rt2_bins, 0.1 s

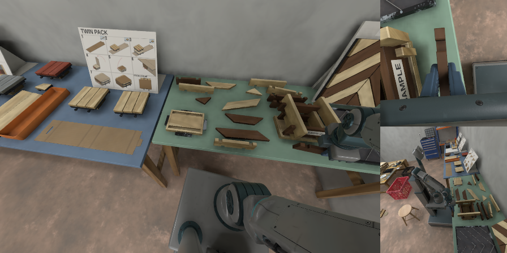R 297 -267 885, 20 -36 -91, -98 0 -21, 13. Base. Camera -7 168 1320, 54 14 -83, 25 -97 0

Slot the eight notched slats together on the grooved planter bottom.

0 124 138 129 128 129 116 255 128 128 128
